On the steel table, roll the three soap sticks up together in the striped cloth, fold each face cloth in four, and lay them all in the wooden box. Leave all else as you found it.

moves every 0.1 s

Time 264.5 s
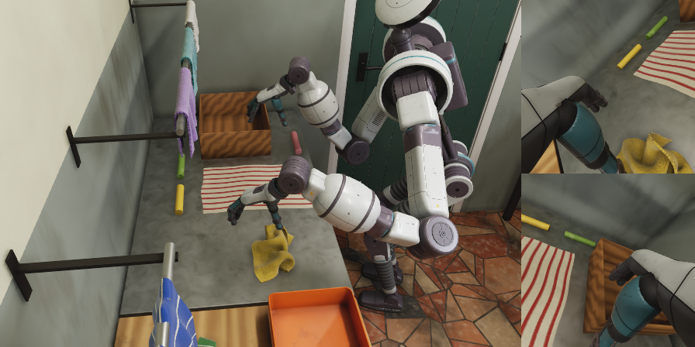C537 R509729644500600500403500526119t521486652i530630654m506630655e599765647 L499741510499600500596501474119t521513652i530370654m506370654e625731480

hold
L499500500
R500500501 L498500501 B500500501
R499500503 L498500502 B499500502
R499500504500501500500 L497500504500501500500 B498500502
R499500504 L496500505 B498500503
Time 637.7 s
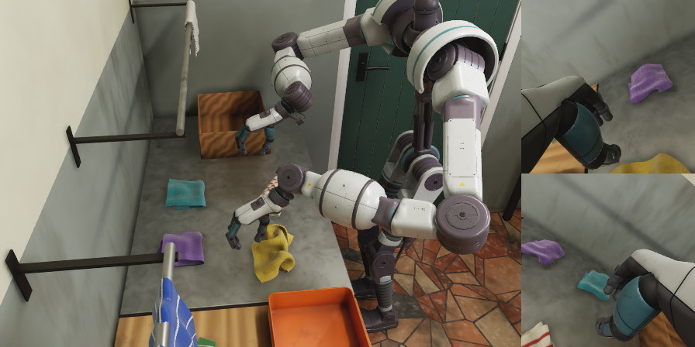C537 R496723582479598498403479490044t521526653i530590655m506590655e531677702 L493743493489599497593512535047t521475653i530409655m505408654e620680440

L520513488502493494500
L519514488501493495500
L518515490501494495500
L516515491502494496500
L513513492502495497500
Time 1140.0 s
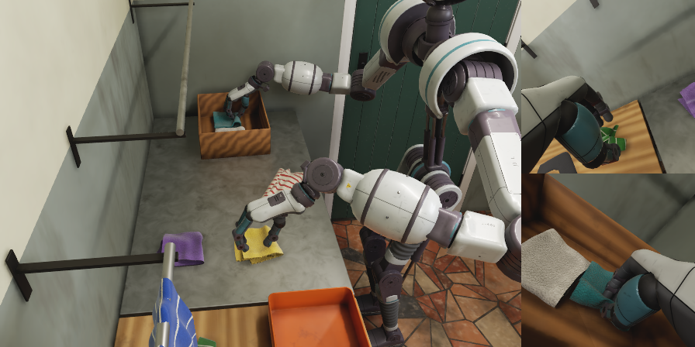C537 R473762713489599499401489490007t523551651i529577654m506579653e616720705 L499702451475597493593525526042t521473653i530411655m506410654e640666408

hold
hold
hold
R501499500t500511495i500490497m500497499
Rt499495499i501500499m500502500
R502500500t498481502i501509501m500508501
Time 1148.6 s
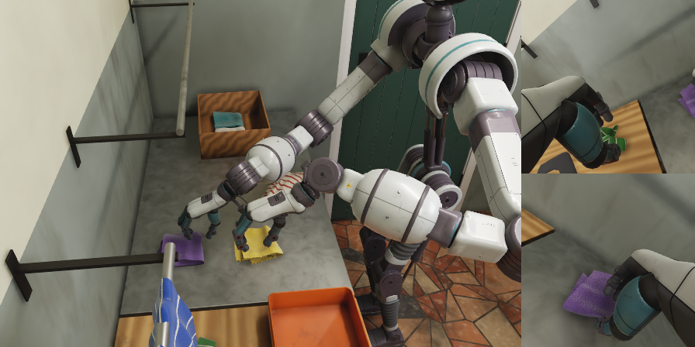C537 R452757510485599499402485490041t521527653i530588654m505589654e551717609 L499702451475597493593525526042t521473653i530411655m506410654e640666408

R500501500
R500501500
hold
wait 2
R498502500
R497505500
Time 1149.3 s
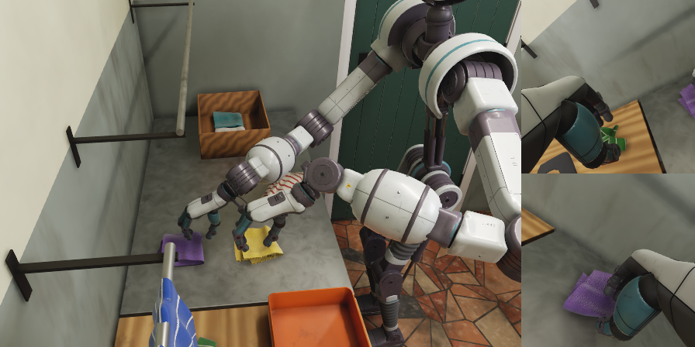C537 R452757510485599499402485490041t521527653i530588654m505589654e551718609 L499702451475597493593525526042t521473653i530411655m506410654e640666408

R495508501
R494509500
R494509500e496497500
R495510500e494495503
R496510501e493494504
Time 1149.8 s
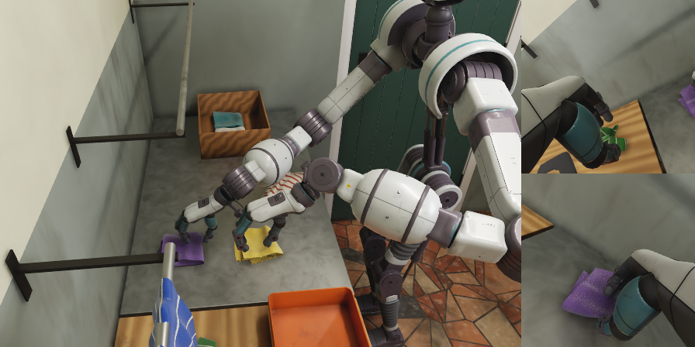C537 R449762511485599499402485490041t521527653i530588654m505589654e550716609 L499702451476597493593525526042t521473653i530411655m506410654e640666408

R496510501e494494503
R496509501e497497501
R498511500e500500499
R498511499
R498509500
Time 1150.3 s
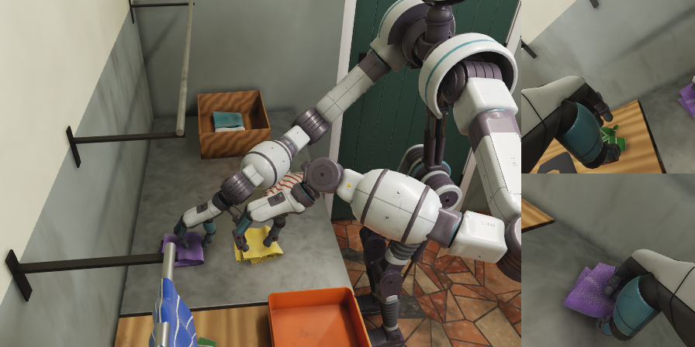C537 R448767511485599499402484490041t521527653i530588654m505588654e548715609 L499702451475597493593525526042t521473653i530411655m506410654e640666408

R499509500
R500509500
hold
hold
hold
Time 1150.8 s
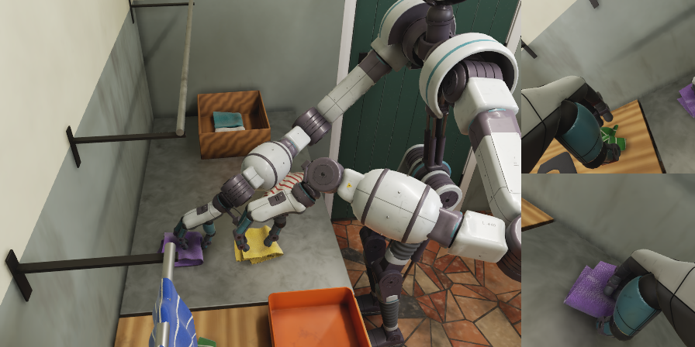C537 R447769510483599499402483490040t521527653i530588654m506588654e549715609 L500702452476597493593525526042t521473653i530411655m506410654e640666408

Rm501501502
Rt500503500i500499501m500500502
Rt500506500i500496500m500497501
Ri500495500m500496500
Rt500505500i500494500m500495500
R500507500t500505500i500494500m500501500
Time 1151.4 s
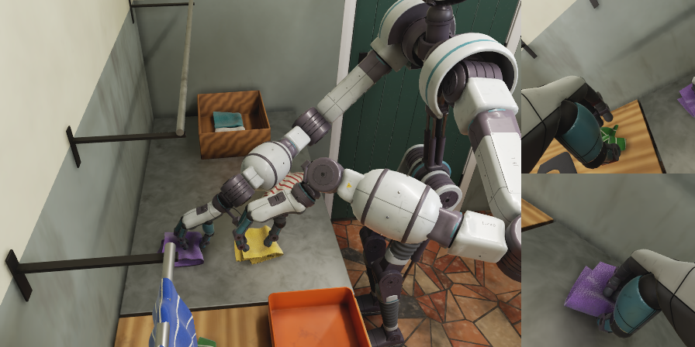C537 R447768510483599499402483490032t521533653i530585655m506585654e549715609 L500702452476597493593525526042t521473653i530411655m506410654e640666408

Rt500505500i500493500
R501507501t500505500i500498500
Rt500505500i500498499
Rt500505500
Rt500505500i500498499
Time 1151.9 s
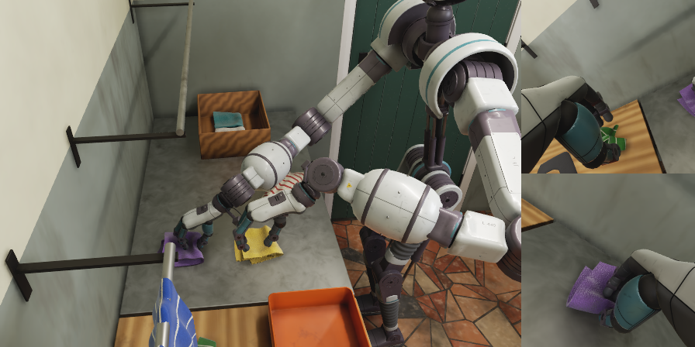C537 R447768510483599498402483490026t521540654i530586655m506586653e549715609 L500702452475597493593525526042t521473653i530411655m506410654e640666408

Rt501505500
Rt501505500
Rt500505500i500498500
Rt500505500m500502501
Rt500506499
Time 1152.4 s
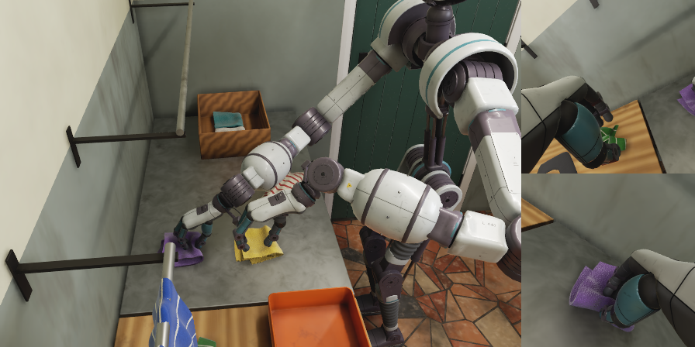C537 R447768510483599498402483490021t521545654i530586655m506587653e549715609 L500702452475597493593526526042t521473653i530411655m506410654e640666408

Rt500507499
hold
Rt500506499
Rt500505498i500494499m500500501
Rt501513495i500488497m500496500
Rt502521492i500483496m500493499
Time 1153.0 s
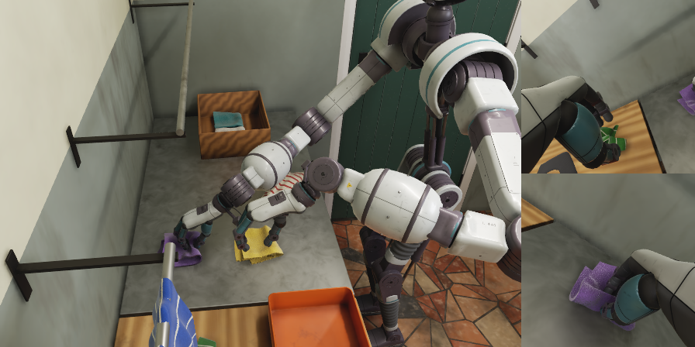C537 R447768510483599498402483490013t522552653i530584655m506587654e549715609 L500702452475597493593526526042t521473653i530411655m506410654e640666408

Rt502522491i500483495m501493498
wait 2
Rm500495499
R500506501
R499505501
R498502501
